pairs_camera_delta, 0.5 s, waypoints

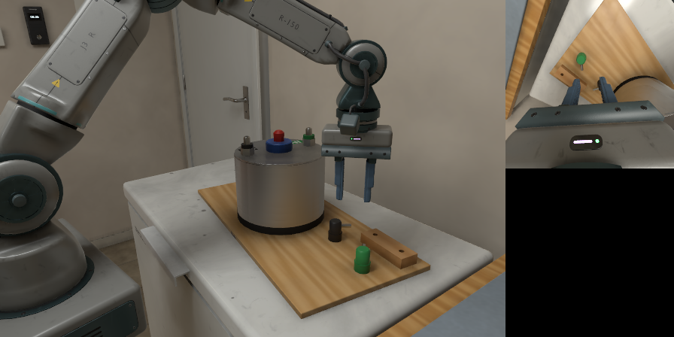R 180 44 648, 4 94 33, -95 -6 30, 36. Camera 416, -4 -94 -33

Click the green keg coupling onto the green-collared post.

position x=+19 y=+62 z=-10 rotation rx=+0.1 ry=+1.9 rz=+0.6
